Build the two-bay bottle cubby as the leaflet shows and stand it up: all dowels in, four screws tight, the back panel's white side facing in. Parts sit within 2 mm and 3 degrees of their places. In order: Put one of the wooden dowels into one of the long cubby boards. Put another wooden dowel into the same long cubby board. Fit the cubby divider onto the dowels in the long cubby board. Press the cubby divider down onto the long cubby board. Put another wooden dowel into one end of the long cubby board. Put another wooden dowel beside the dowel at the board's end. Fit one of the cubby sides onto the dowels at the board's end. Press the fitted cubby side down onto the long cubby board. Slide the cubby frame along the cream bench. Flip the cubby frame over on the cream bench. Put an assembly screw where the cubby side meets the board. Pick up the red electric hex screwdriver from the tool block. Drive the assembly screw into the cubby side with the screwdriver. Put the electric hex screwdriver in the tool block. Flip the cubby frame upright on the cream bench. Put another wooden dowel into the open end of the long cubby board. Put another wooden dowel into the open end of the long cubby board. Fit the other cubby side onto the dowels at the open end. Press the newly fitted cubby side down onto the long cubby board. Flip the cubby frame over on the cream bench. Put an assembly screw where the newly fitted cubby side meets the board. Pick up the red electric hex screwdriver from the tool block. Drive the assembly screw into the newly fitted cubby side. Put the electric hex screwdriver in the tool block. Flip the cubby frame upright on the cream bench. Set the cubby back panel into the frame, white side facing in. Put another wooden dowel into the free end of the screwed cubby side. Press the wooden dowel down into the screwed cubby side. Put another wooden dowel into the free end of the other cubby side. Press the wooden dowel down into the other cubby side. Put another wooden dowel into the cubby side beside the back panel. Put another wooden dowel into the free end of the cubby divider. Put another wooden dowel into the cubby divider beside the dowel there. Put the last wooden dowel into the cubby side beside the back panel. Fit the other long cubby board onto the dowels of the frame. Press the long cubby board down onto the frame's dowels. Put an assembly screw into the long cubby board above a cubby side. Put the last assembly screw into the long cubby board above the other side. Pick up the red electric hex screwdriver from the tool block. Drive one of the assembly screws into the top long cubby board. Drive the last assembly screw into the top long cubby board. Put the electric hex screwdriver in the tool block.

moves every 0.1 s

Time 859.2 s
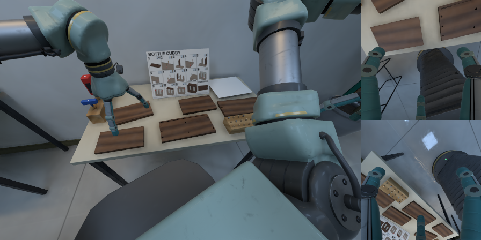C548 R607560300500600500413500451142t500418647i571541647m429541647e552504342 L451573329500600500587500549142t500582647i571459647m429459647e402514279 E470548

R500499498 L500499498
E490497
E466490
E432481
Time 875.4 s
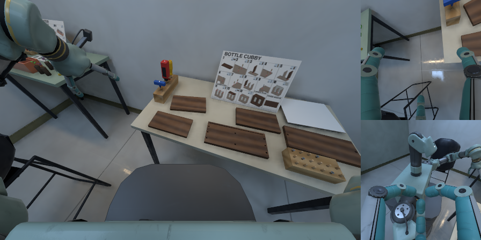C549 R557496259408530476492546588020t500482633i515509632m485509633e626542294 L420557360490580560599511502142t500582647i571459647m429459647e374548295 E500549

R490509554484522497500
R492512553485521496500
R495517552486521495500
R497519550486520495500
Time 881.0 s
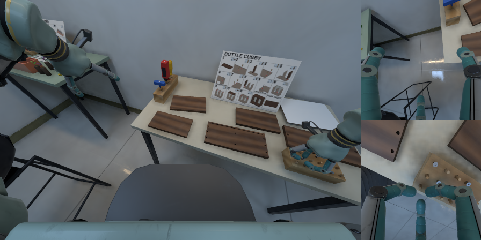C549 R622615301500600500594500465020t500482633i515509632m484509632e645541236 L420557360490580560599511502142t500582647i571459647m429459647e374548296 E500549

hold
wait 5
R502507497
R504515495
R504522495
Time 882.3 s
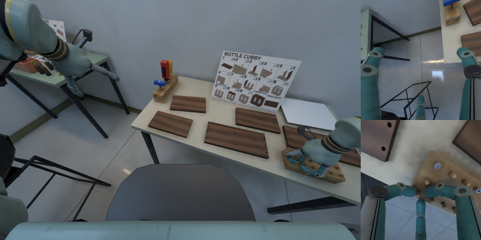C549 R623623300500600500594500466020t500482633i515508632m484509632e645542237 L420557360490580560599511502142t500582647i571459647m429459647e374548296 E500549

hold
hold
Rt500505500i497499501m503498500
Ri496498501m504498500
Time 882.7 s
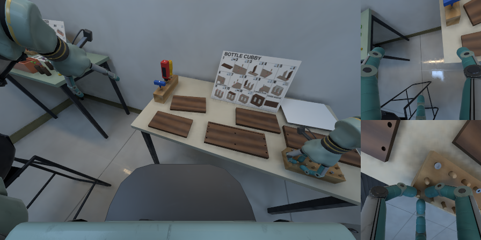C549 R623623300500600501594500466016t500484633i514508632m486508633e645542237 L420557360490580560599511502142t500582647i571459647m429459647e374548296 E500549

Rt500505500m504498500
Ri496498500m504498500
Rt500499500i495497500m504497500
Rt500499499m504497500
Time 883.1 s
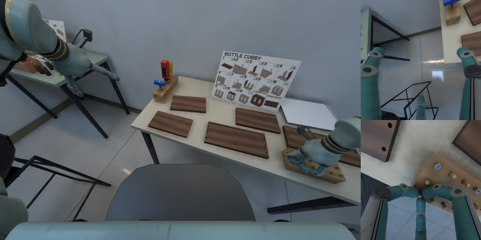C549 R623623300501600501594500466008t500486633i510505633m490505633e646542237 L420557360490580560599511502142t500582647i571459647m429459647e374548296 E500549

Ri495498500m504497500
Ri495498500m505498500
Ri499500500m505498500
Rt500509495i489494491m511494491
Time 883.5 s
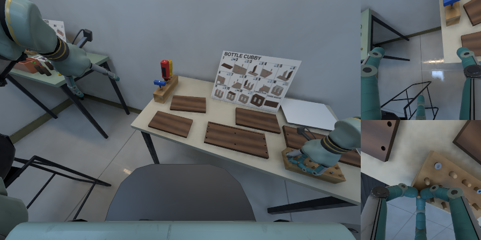C549 R623623300500600500594500466004t500485633i507504634m494503634e645542237 L420557360490580560599511502142t500582647i571459647m429459647e374548296 E500549

Rt500518487i480488478m520489478
R500499499t500520484i476487472m522487472
R500497499t500519485i477486474
R500489499t500519485i477486473m522486473
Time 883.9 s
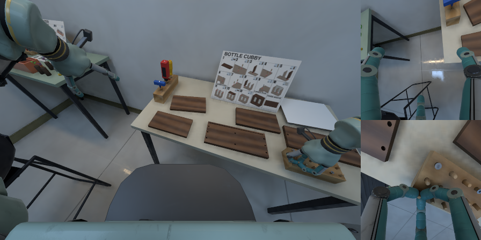C549 R623623300500600500594500466002t500487632i506504632m495504633e645542237 L420557360490580560599511502142t500582647i571459647m429459647e374548296 E500549

R499478499t500520484m522486472
R497469501500498500500i476485472m523486471
R493466505500496500500t500520483i476485471m523485470
R486473512500494500500m524485469
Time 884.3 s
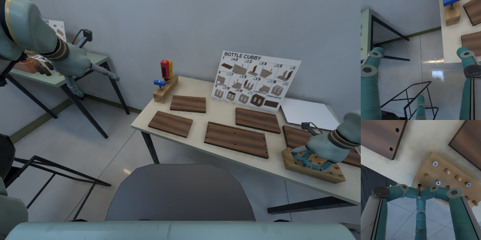C549 R622615301500600500595500468002t500487632i506504632m495504633e645540236 L420557360490580560599511502142t500582647i571459647m429459647e374548296 E500549

R478483518500492500500t500521483i475484470
R473493523500491500500t500521482i475484469m524485468
R470498525500491500500
R469501527500492500500
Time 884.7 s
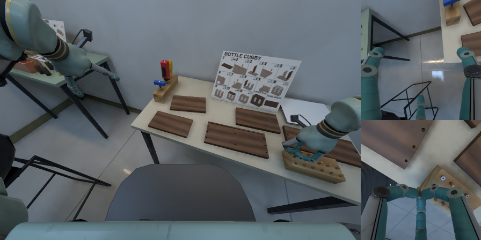C549 R614612308500600500597500477002t500487632i506504632m495504633e646550243 L420557360490580560599511502142t500582647i571459647m429459647e374548296 E500549

R467502528500492500500
R467503528500492500500
R466503529500492500500
R467504529500492500500
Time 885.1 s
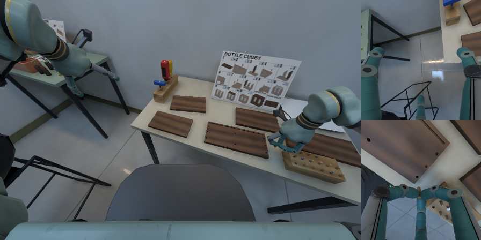C549 R604614318500600500599500485002t500487632i506504632m495504633e642564257 L420557360490580560599511502142t500582647i571459647m429459647e374548295 E500549

R467505529500493500500
R467506528500493500500
R468506527500493500500
R468506527501492500500m524484467e480510539
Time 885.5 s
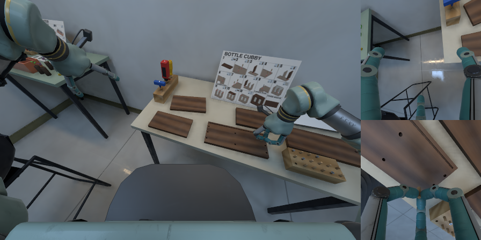C549 R594616327500600499600500493002t500487632i506504632m495504633e637571271 L420557360490580560599511502142t500582647i571459647m429459647e374548295 E500549

R468507527501492500500e480504538
R468508527501492500500
R468509527501492500500
R469510527500492500500e478501535
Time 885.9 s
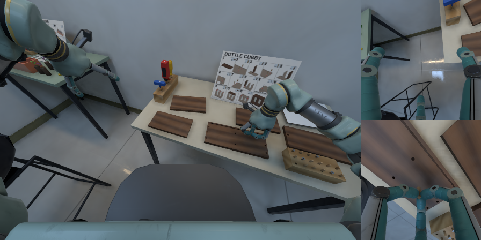C549 R585619336500600500600500502002t500487632i506504632m495504633e631573282 L420557360490580560599511502142t500582647i571459647m429459647e374548295 E500549

R471511525500491500500
R475513523500491500500
R479514519501491500500
R485511512501493500500
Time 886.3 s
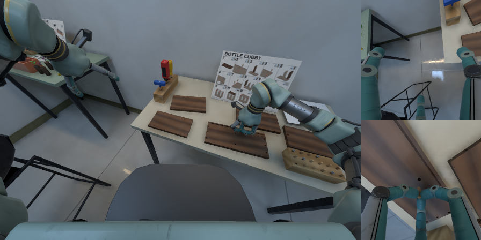C549 R577623343500600500599500512002t500487632i506504632m495504633e625574291 L420557360490580560599511502142t500582647i571459647m429459647e374548295 E500549

Ri476483470
hold
hold
hold
R501504500
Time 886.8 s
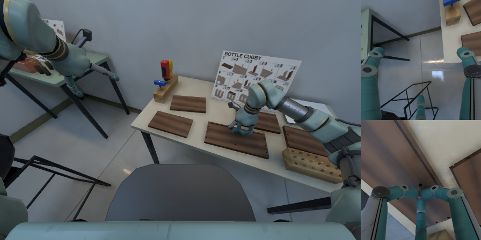C549 R576624344500600500599500514002t500487632i506504632m495504633e623575293 L420557360490580560599511502142t500582647i571459647m429459647e374548295 E500549

R502509501
R503510501
R502509500
R501505500
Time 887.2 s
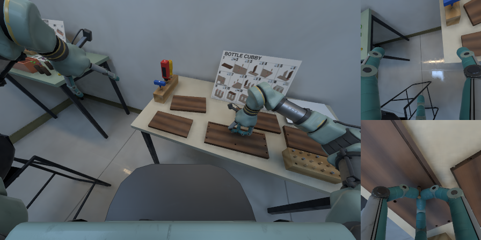C549 R576627344500600500599500514002t500487632i506504632m495504633e623576292 L420557360490580560599511502142t500582647i571459647m429459647e374548295 E500549

R500503500
R500502500
R500503499
R500508499
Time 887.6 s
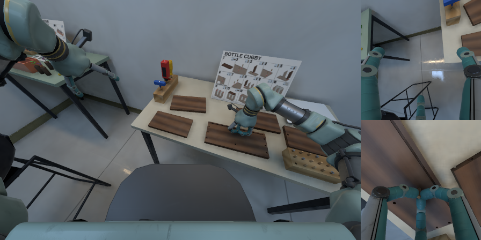C549 R576628345500600500599500514002t500487632i506504632m495504632e623576292 L420557360490579560599511502142t500582647i571459647m429459647e374548295 E500549

R500512499
R500515499
R500515499
R500514499
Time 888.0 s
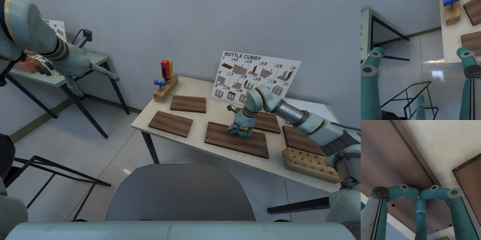C549 R576630345500600501599500514002t500487632i506504632m495504632e623578292 L420557360490579560599511502142t500582647i571459647m429459647e374548296 E500549

Ri474485469m525485469
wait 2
R501506498
R501501498t500517488i479487479m521488479
R501500498t500506496i491495494m508495494
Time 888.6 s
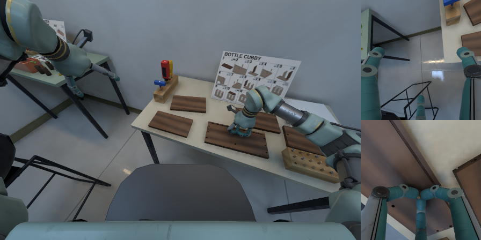C549 R576630345500600501599500514002t500487631i506504632m494504632e623578292 L420557360490580560599511502142t500582647i571459647m429459647e375548296 E500549

Rt500499500i500500501m499500500
Rt500498500i502501500m498501500
Rt500497500i503502500m497502500
Rt500496500i504502500m496502500
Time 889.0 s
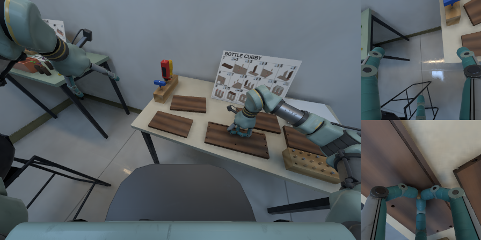C549 R576630344500600500599500514006t500484632i507505632m493505632e623577292 L420557360490580560599511502142t500582647i571459647m429459647e374548295 E500549

Rt500494500i508504500m492505500
Rt500496501i507503501
Rt500501501
hold
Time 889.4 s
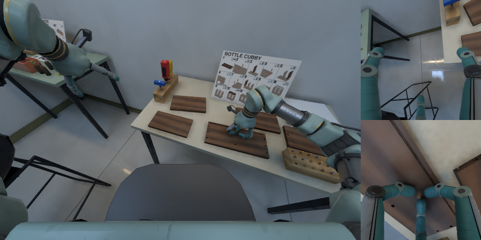C549 R576630344500600500599500514020t500480632i514508632m486509632e623578292 L420557360490580560599511502142t500582647i571459647m429459647e374548295 E500549

R500496500
R500486500m499500501
R500474499
R503467496500502500500
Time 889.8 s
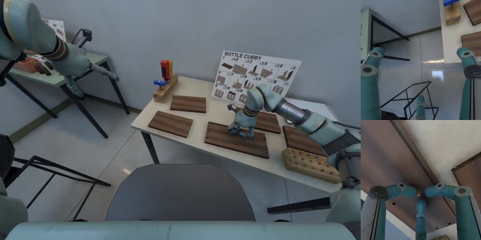C549 R576627344500600500599500514020t500482633i515509632m484509633e623576292 L420557360490580560599511502142t500582647i571459647m429459647e374548295 E500549

R508466493500505500500e506485499
R515472488500507500500
R522479483500508500500
R526485479500508500500
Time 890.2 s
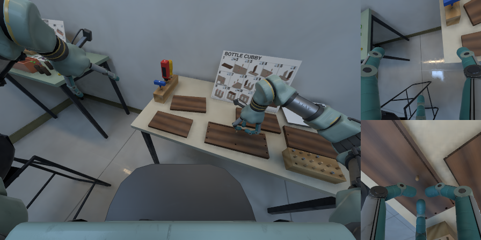C549 R580618342500600501600500508020t500482633i515509632m484509633e626571290 L420557360490580560599511502142t500582647i571459647m429459647e374548295 E500549

R529489477499509500500
R530491476499508500500
R531492476500508500500
R532493475500508500500
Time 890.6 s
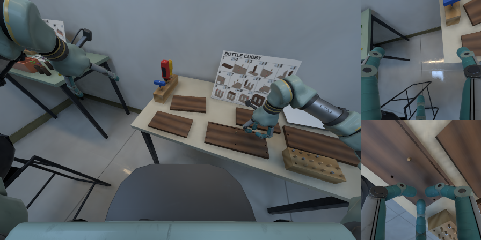C549 R589615335500600500600500499020t500482633i515509632m484509633e633568281 L420557360490580560599511502142t500582647i571459647m429459647e374548295 E500549

R533494475500508500500
R533495474500508500500
R532495475500507500500
R531496475500507500500
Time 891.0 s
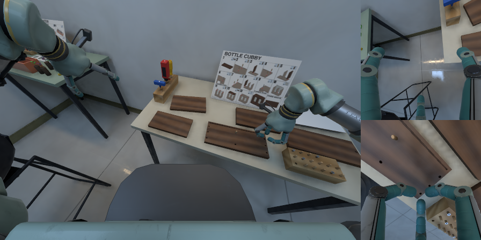C549 R599614327500600500600500491020t500482633i515509632m484509633e639565269 L420557360490580560599511502142t500582647i571459647m429459647e374548295 E500549

R531496475500507500500
R531497475500507500500
R531498475500507500500
R531499475500508500500
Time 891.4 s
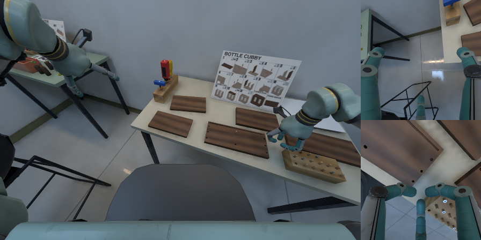C549 R609613319500600500599500483020t500482633i515509632m484509633e643560258 L420557360490580560599511502142t500582647i571459647m429459647e374548295 E500549

R532499475500508500500
R531500476500508500500
R530502477500508500500
R527505479500509500500
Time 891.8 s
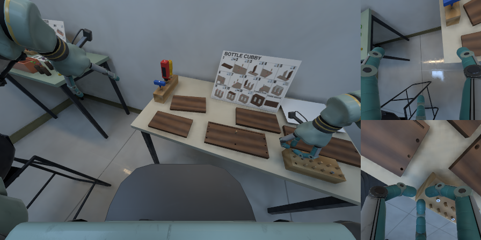C549 R618614312500600500597501475020t500482633i515509632m484509633e645553247 L420557360490580560599511502142t500582647i571459647m429459647e374548296 E500549

R523508481500510500500
R515507487
hold
R502500497500502500500
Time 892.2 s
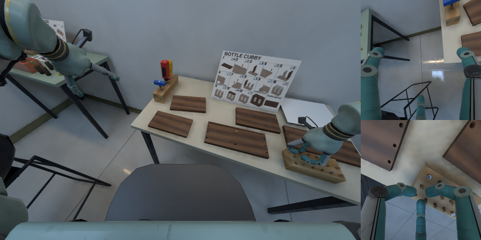C549 R624616308499600500594501467020t500482633i515509632m484509633e646548241 L420557360490580560599511502142t500582647i571459647m429459647e374548296 E500549

hold
hold
hold
R500506499500500499500
R499514499
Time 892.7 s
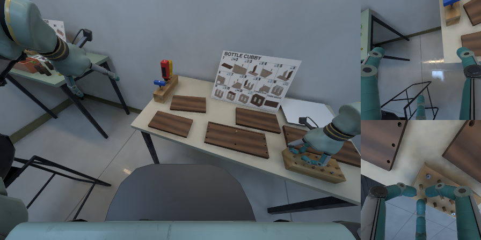C549 R625616307500600500594500466020t500482633i515509632m484509633e646548241 L420557360490580560599511502142t500582647i571459647m429459647e374548296 E500549

R499520499
R499520499
R499514499
hold
